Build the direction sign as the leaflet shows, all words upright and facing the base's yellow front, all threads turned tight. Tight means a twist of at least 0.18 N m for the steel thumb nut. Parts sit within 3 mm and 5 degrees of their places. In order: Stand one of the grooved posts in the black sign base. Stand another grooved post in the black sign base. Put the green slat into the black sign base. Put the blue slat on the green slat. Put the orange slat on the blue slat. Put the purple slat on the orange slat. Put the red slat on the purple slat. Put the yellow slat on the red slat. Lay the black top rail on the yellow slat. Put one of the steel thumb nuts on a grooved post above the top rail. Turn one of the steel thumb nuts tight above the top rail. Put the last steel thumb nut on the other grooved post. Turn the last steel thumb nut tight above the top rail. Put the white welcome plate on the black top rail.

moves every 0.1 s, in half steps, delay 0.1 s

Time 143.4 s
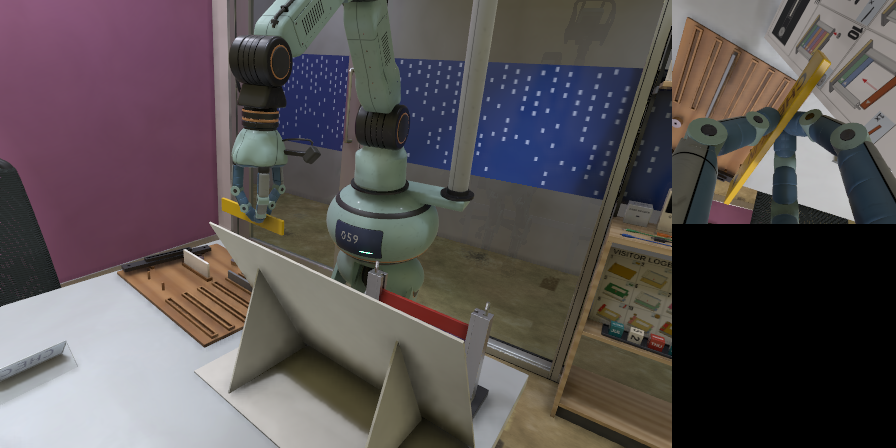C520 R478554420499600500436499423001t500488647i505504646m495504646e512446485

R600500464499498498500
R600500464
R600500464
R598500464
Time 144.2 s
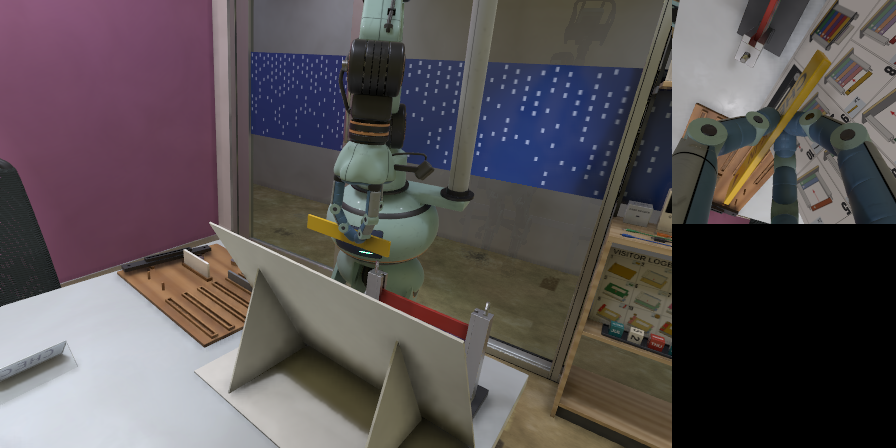C520 R521554404499600500437500422001t500488647i505504646m495504646e527447478

R597500462
R598504464499498498500
R596510465
R589518469
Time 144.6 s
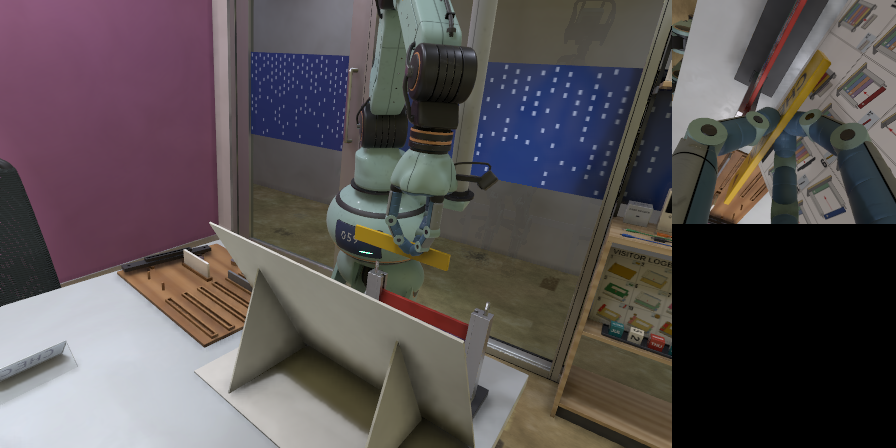C520 R542555396500600500438500422001t500488647i505504646m495504646e535451471

R557532480
R521540492
R502526499
hold
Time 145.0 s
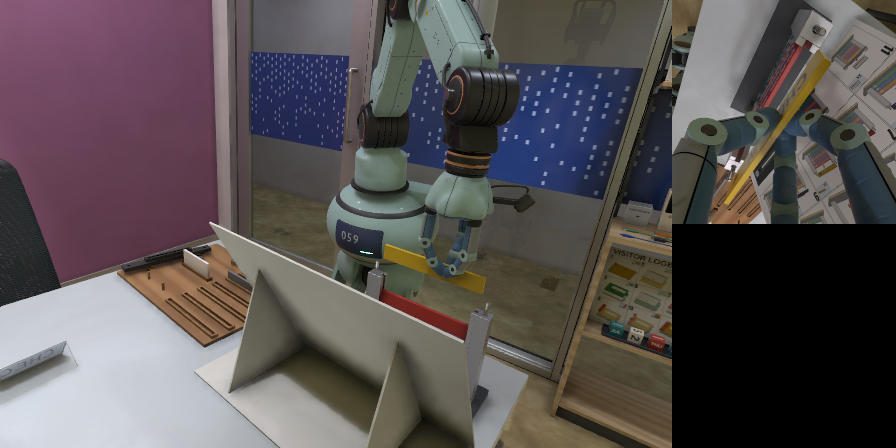C520 R550561393500600500438500422001t500488647i505504646m495504646e538455467

hold
R500500500
R500502500
R501512502500498500500
R501522502501498498500
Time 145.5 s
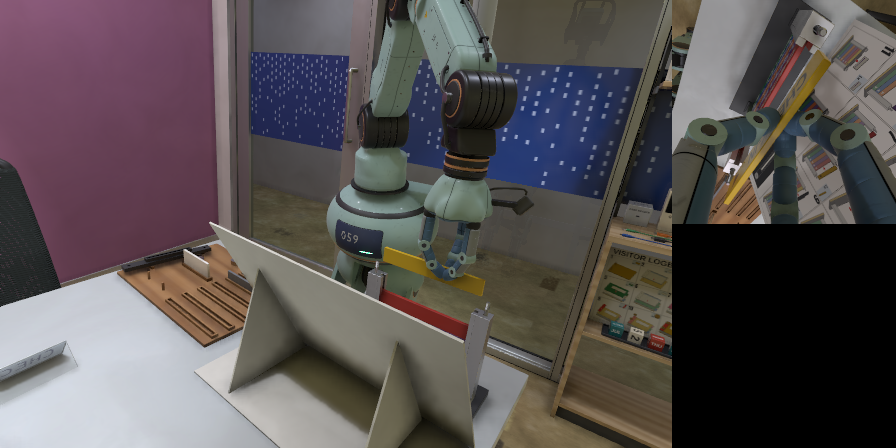C520 R550562393500600500438500422001t500488647i505504646m495504646e538455467

R501526502
R501524502501500496500
R501514502
hold
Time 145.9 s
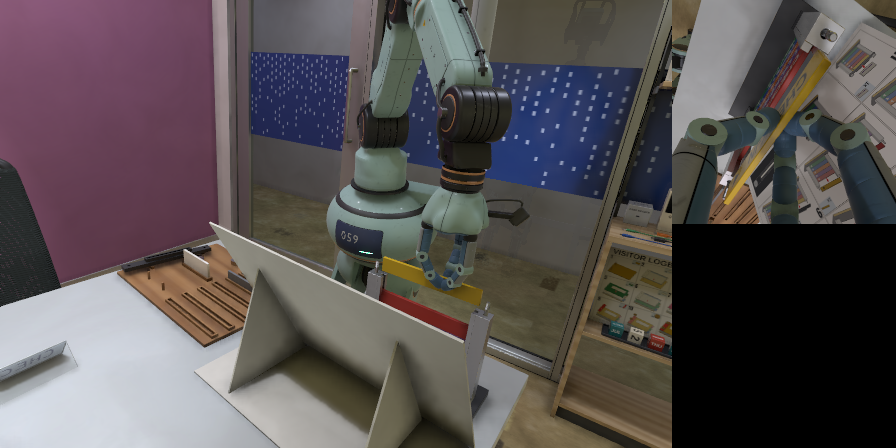C520 R550567393503600501439502421001t500488647i505504646m495504646e538457465

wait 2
R502500499
R500504500
R500506500
R498506501
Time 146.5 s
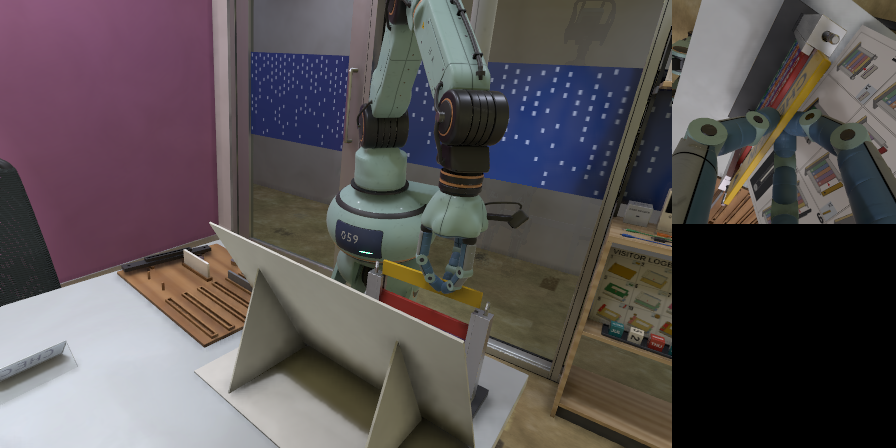C520 R550568393503600501439502421001t500488647i505504646m495504646e538457464

R499508502
R499508502
R500508500
R500510500
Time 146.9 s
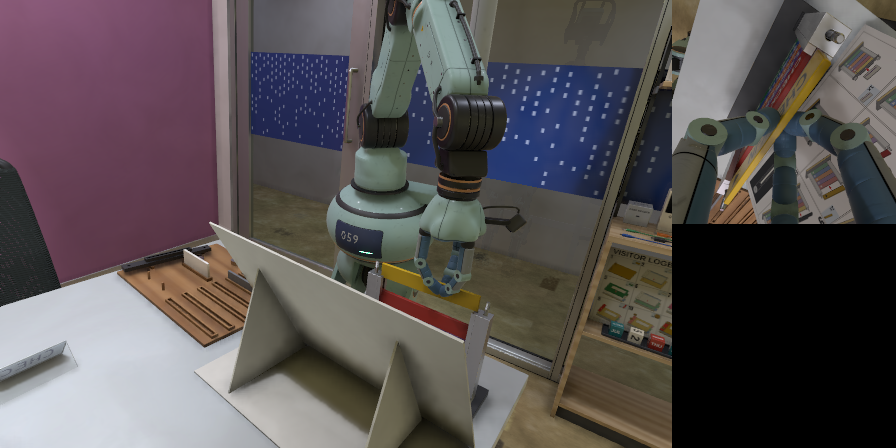C520 R550569394503600501439502421001t500488647i505504646m495504646e538458464

R500512500
hold
hold
hold
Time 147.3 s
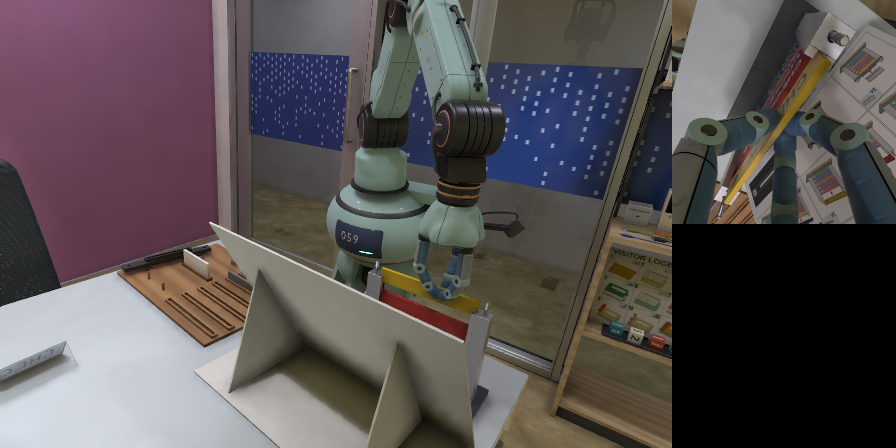C520 R550571394503600501439502421001t500488647i505504646m495504646e538459463

R500508500501500502500
R500518500499500502500
R500522500499500504500
R501520502499502504500m521487483
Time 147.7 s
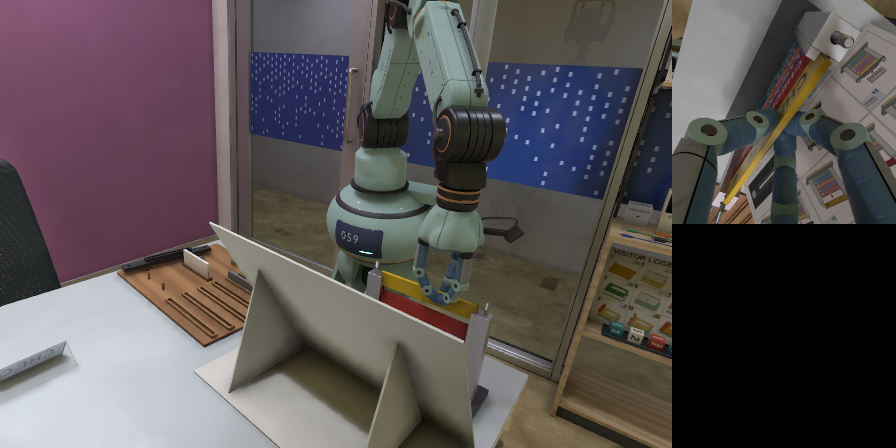C520 R550574394501600501439501421001t500488647i505504646m495504646e539460462

R502514499
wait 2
Rt500515492i483489488m517490488
Rt500505498i494496497m506496497
Rt500499500i501500500m499500500
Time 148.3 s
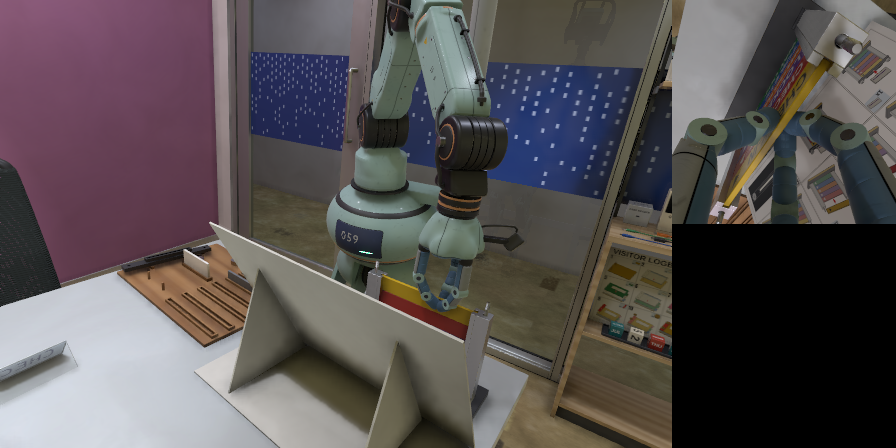C520 R550575394500600500438500422002t500487647i506504646m494505646e539461461

Rt500497500i503501500m497501500
Rt500496499i504502499m496502499
Rt500488499i512506500m489506500
Ri512506500m488506500
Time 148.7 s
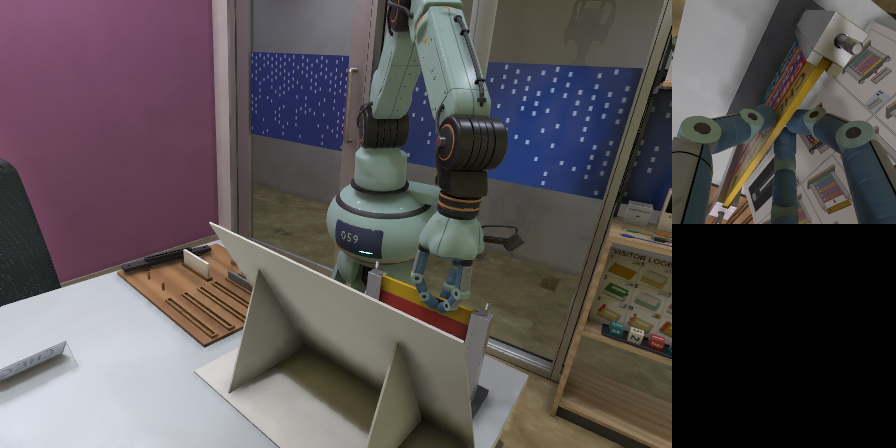C520 R550576393500600500438500422014t500481646i511507646m489507646e539461461

Rt500496500m491504501
Ri504502501
hold
R500496500
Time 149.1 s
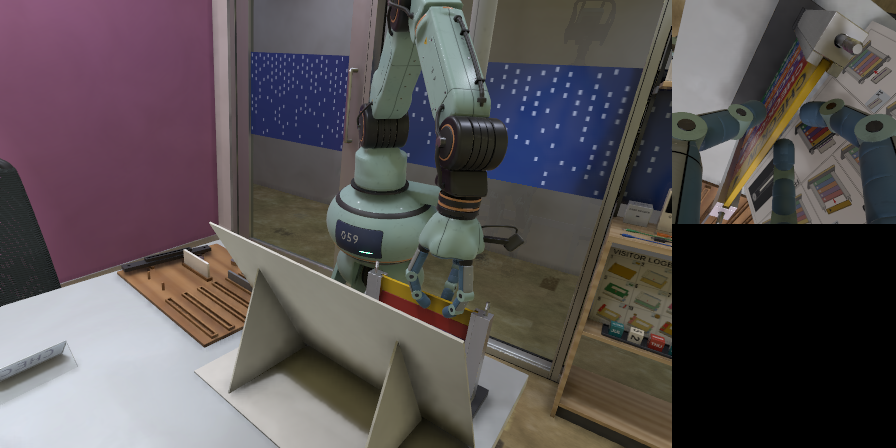C520 R550576393500600500438500422030t500477646i520512647m481511646e539461461

R500482500
R500464500
R500448500
R500442500
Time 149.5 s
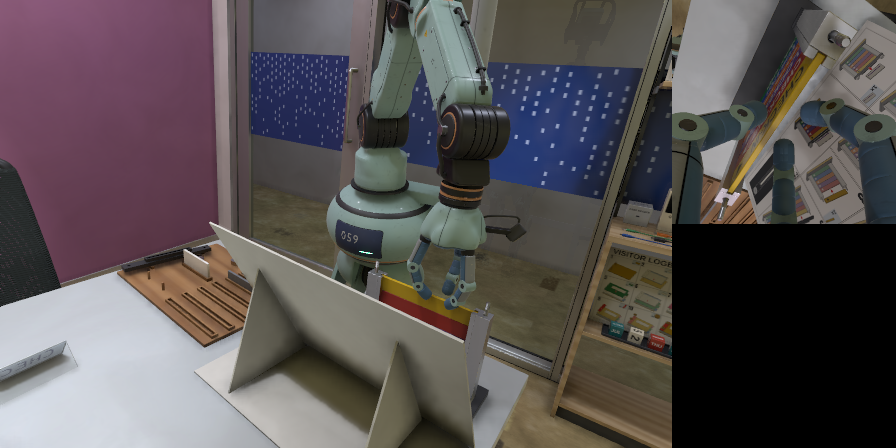C520 R550568394500600500438500422030t500477646i520512647m481511646e539458464

R500450500
R496464501t500494500i506503500m494503500
R482482509500504500500t500488500i511506500m489507500
R465494522500510500500m490506500
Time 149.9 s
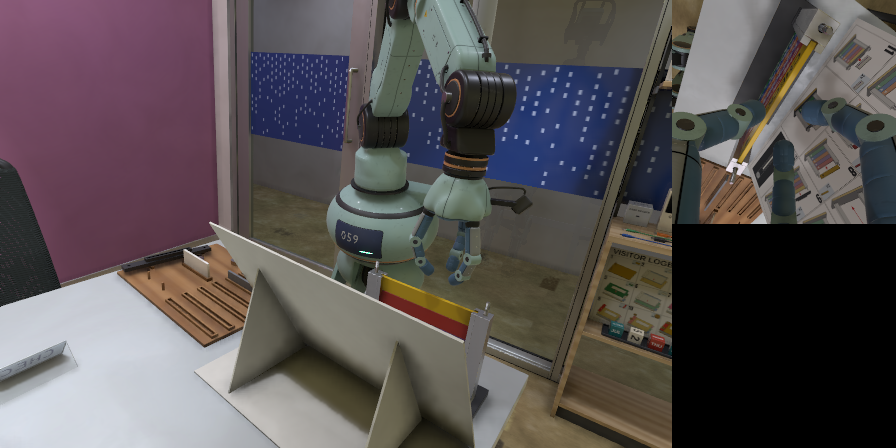C520 R549560394500600500437500422041t500471646i524514647m476514646e538454468

R444498538500518500500
R426498548500524500500
R418500554500526500500
R414500557502526499500
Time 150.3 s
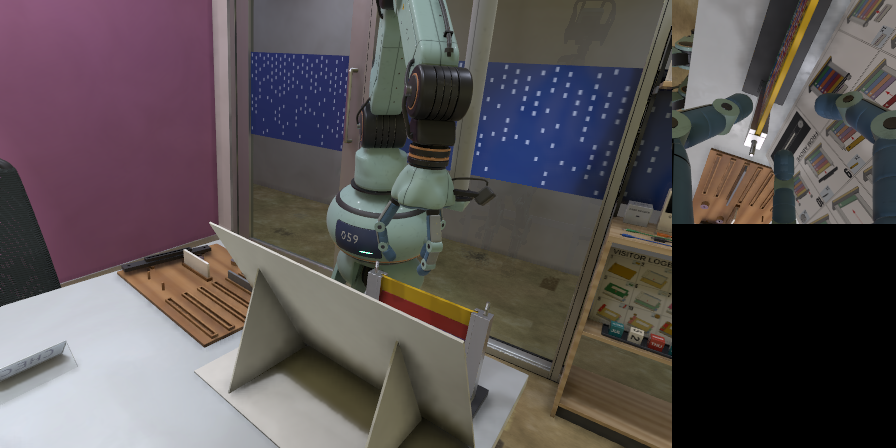C520 R534560404500600499425500433054t500465646i530518647m470518647e531448476

R412500558502526501500
R412500556501526502500
R412498558501526502500
R412498558501526502500
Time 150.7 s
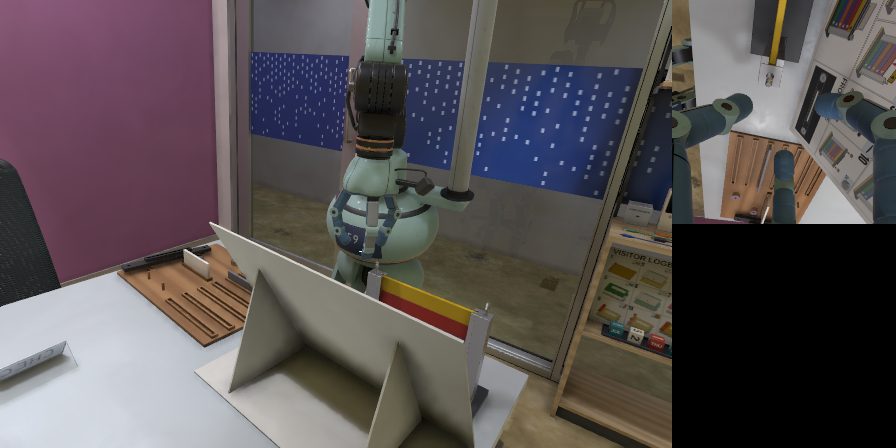C520 R515560417500600500414500449055t500465646i530518647m469518647e524444484

R412500558501528502500
R412500558502528499500
R414500557502526499500
R414502555501526502500
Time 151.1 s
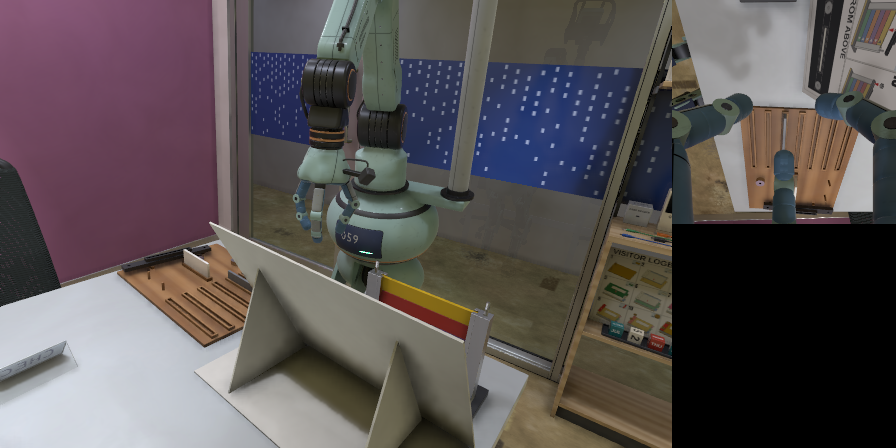C520 R496560429501600500405501468055t500465646i530518647m469518647e519441491

R414502555501528502500
R412502556501530502500
R412506558502530501500
R412508558502530501500
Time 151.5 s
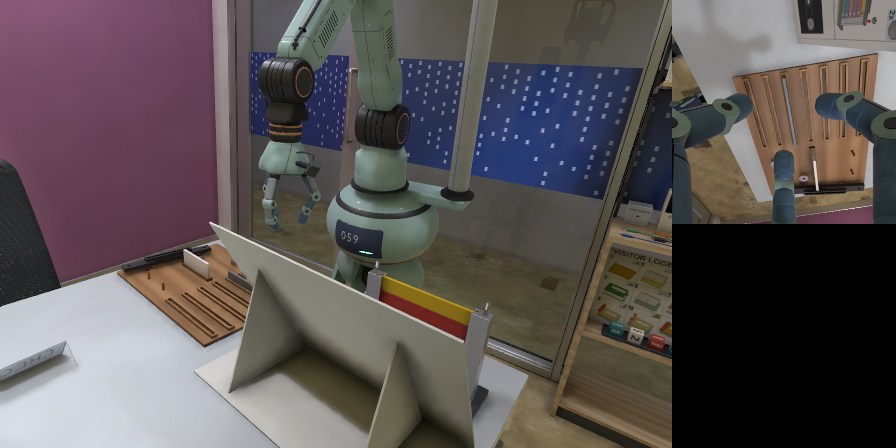C520 R477561442501600500401501489055t500465646i530518647m469518647e513440495

R412510556501532502500
R414512555501532502500
R414516555501532502500
R414520555502532501500
